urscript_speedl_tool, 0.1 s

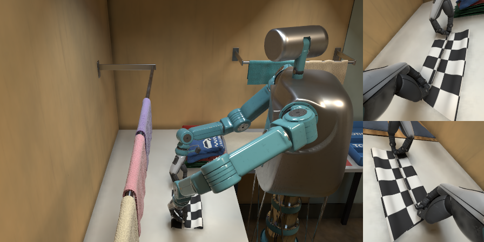R 14 957 1267, 37 93 0, -80 32 -51, 0, tips 15 43 122, 21 54 125, 4 54 124. L 13 957 1022, 37 93 0, 76 -30 -58, 0, tips 15 -45 122, 21 -54 125, 4 -54 124. Base. Camera 986, 0 45 89, 100 0 0

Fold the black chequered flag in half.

speedl(in_tool([-0.004, 0.009, -0.004, 0.00, 0.00, 0.00]), a=5) # right
rq_move(255) # right
set_thumb([0.000, 0.000, 0.000]) # right
set_index([0.000, 0.000, 0.000]) # right
set_middle([0.000, 0.000, 0.000]) # right
speedl(in_tool([0.004, -0.014, -0.004, 0.02, 0.03, -0.08]), a=5) # left
rq_move(255) # left
set_thumb([0.000, 0.000, 0.000]) # left
set_index([0.000, 0.000, 0.000]) # left
set_middle([0.000, 0.000, 0.000]) # left
set_base([0.000, 0.000, 0.00])
